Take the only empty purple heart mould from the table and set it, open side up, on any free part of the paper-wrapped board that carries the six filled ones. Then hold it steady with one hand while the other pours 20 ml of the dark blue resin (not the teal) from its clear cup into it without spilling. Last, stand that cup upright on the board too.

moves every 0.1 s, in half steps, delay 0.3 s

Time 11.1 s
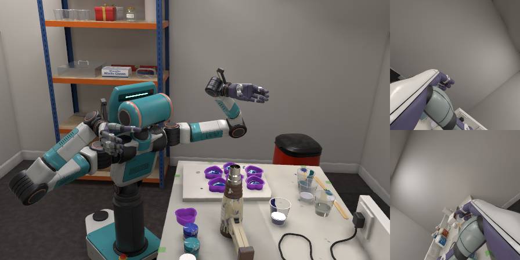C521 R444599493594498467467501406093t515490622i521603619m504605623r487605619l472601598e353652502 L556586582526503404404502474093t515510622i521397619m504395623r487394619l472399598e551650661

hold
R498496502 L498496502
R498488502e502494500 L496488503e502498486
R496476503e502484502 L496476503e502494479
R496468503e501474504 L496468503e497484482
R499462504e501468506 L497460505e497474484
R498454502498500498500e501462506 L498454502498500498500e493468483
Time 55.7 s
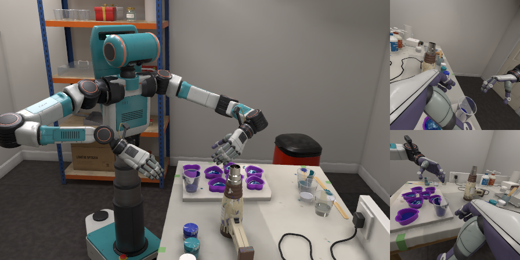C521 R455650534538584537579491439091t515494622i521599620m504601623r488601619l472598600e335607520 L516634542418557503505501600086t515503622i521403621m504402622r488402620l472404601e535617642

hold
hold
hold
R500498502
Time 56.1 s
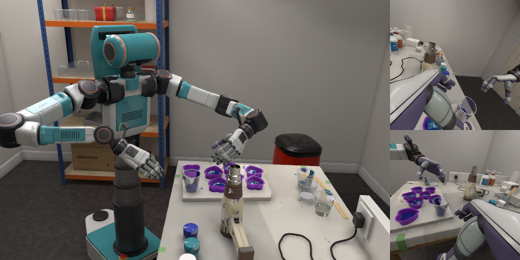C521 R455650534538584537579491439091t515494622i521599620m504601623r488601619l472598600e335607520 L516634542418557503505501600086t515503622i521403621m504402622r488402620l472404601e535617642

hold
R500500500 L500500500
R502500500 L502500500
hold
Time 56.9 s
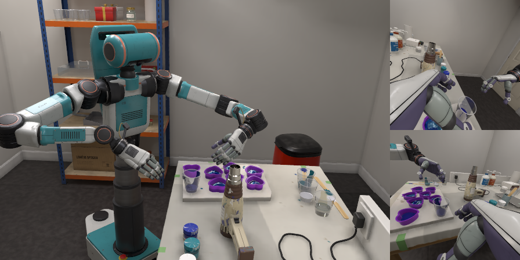C521 R455650534538584538579491440091t515494622i521599620m504601623r488601619l472598600e336607520 L516634542418557503505501600086t515503622i521403621m504402622r488402620l472404601e535617642

hold
hold
hold
hold
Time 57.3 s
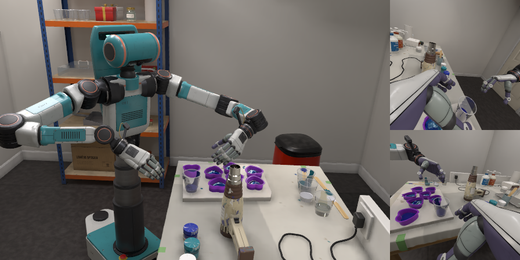C521 R455650534538584538579491440091t515494622i521599620m504601623r488601619l472598600e336607520 L516634542418557503504501600086t515503622i521403621m504402622r488402620l472404601e535617642

hold
hold
hold
hold
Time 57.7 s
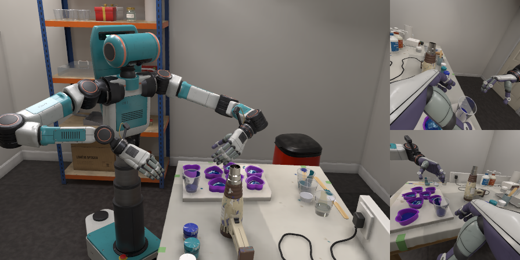C521 R455650534538584538579491440091t515494622i521599620m504601623r488601619l472598600e336607520 L516634542418557503504501600086t515503622i521403621m504402622r488402620l472404601e535617642

hold
hold
hold
L498498500
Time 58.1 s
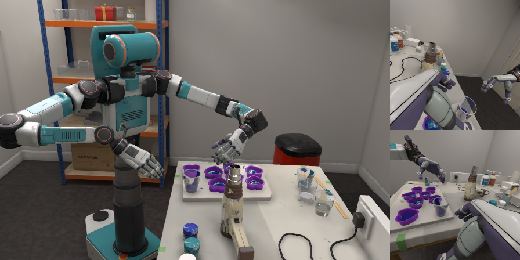C521 R455650534538584538579491440091t515494622i521599620m504601623r488601619l472598600e336607520 L516634542418557503504501600086t515503622i521403621m504402622r488402620l472404601e535617642

hold
hold
L500500498
hold
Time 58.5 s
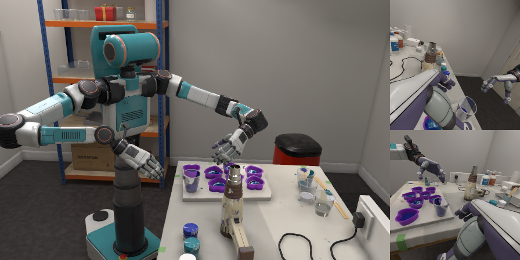C521 R455650535538584538579491440091t515494622i521599620m504601623r488601619l472598600e336607520 L516634542418557503504501600086t515503622i521403621m504402622r488402620l472404601e535617643

hold
hold
hold
hold
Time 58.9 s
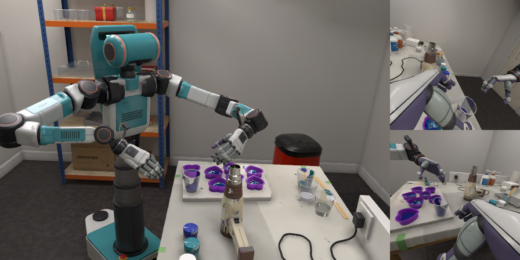C521 R455650534538584537579491439091t515494622i521599620m504601623r488601619l472598600e335607520 L516634542418557503505501600086t515503622i521403621m504402622r488402620l472404601e535617642

hold
hold
hold
hold
